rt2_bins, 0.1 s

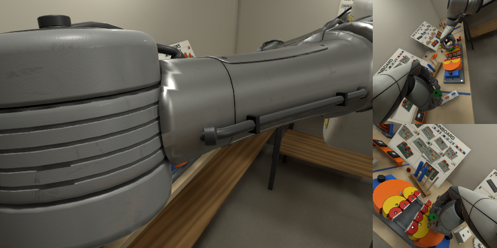R 543 -55 80, 0 0 -100, 99 13 0, 18, tips 16 33 135, 26 66 135, 6 67 135, -11 47 60. L 519 270 184, 0 0 -100, -58 81 0, 16, tips 16 -33 133, 26 -65 135, 6 -66 135, -11 -47 60. Base. Camera 98 682 533, 47 -76 -45, -85 -53 0

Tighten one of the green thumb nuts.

0 128 128 128 128 128 128 209 128 128 128 128 128 128 128 128 128 128 128 128 128 128 128 128 128 128 253 128 128 128 128 128 128 128 128 128 128 128 128 128 128 128
